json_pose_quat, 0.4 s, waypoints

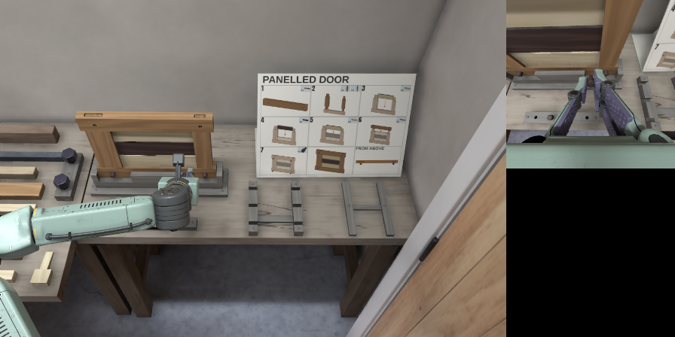R 766 -219 158, 75 -11 -66, -18 -98 -3, 11. Base. Camera 105 -246 1078, 58 -13 -81, -18 -98 2
{"arm": {"position": [0.766, -0.219, 0.158], "rotation": [0.022, 0.906, -0.087, 0.414], "gripper": 0.011}, "base": [0.000, 0.000, 0.000]}

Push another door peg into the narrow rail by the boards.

{"arm": {"position": [0.775, -0.247, 0.226], "rotation": [0.050, 0.787, -0.076, 0.610], "gripper": 0.000}}
